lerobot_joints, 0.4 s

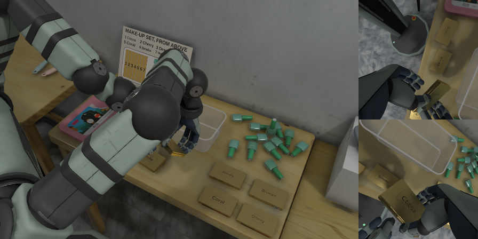R joints 124 7 54 81 69 -44 -26, 452 -73 142, -69 -8 -72, 71 7 -70, 55, tips 13 3 104, 17 70 105, 3 71 105, -11 70 103. L joints 153 -12 55 109 31 -35 -142, 405 -45 177, 75 6 -66, 65 7 76, 22, tips 13 -22 105, 18 -57 105, 3 -56 105, -10 -57 102. Torso joints 618. Base. Camera 180 -550 795, 37 60 -71, 85 -53 -1
{"right_j1.pos": 124.2, "right_j2.pos": 6.8, "right_j3.pos": 54.2, "right_j4.pos": 81.4, "right_j5.pos": 68.9, "right_j6.pos": -44.2, "right_j7.pos": -26.3, "right_grip.pos": 68, "right_thumb_x.pos": 12.6, "right_thumb_y.pos": 3.0, "right_thumb_z.pos": 104.3, "right_index_x.pos": 17.4, "right_index_y.pos": 70.2, "right_index_z.pos": 105.2, "right_middle_x.pos": 3.2, "right_middle_y.pos": 70.5, "right_middle_z.pos": 105.3, "right_ring_x.pos": -10.7, "right_ring_y.pos": 70.2, "right_ring_z.pos": 102.5, "left_j1.pos": 153.4, "left_j2.pos": -12.2, "left_j3.pos": 55.2, "left_j4.pos": 108.6, "left_j5.pos": 31.1, "left_j6.pos": -34.7, "left_j7.pos": -141.6, "left_grip.pos": 27, "left_thumb_x.pos": 12.7, "left_thumb_y.pos": -22.0, "left_thumb_z.pos": 104.5, "left_index_x.pos": 17.6, "left_index_y.pos": -56.7, "left_index_z.pos": 105.5, "left_middle_x.pos": 3.5, "left_middle_y.pos": -56.1, "left_middle_z.pos": 105.3, "left_ring_x.pos": -10.4, "left_ring_y.pos": -57.0, "left_ring_z.pos": 102.2, "t1.pos": 617.5, "forward.pos": 0.0, "left.pos": 0.0, "turn_left.pos": 0.0}

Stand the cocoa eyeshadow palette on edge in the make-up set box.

{"right_j1.pos": 124.2, "right_j2.pos": 6.8, "right_j3.pos": 54.3, "right_j4.pos": 81.5, "right_j5.pos": 68.9, "right_j6.pos": -44.2, "right_j7.pos": -26.3, "right_grip.pos": 49, "right_thumb_x.pos": 12.1, "right_thumb_y.pos": 23.0, "right_thumb_z.pos": 103.4, "right_index_x.pos": 17.2, "right_index_y.pos": 59.6, "right_index_z.pos": 104.2, "right_middle_x.pos": 3.5, "right_middle_y.pos": 65.2, "right_middle_z.pos": 103.9, "right_ring_x.pos": -10.3, "right_ring_y.pos": 66.5, "right_ring_z.pos": 102.2, "left_j1.pos": 150.0, "left_j2.pos": -13.3, "left_j3.pos": 51.5, "left_j4.pos": 106.5, "left_j5.pos": 29.7, "left_j6.pos": -32.7, "left_j7.pos": -144.5, "left_grip.pos": 28, "left_thumb_x.pos": 12.8, "left_thumb_y.pos": -21.8, "left_thumb_z.pos": 104.6, "left_index_x.pos": 17.6, "left_index_y.pos": -56.9, "left_index_z.pos": 105.5, "left_middle_x.pos": 3.5, "left_middle_y.pos": -56.3, "left_middle_z.pos": 105.4, "left_ring_x.pos": -10.4, "left_ring_y.pos": -57.5, "left_ring_z.pos": 102.2, "t1.pos": 617.5, "forward.pos": 0.1, "left.pos": -0.2, "turn_left.pos": 0.0}
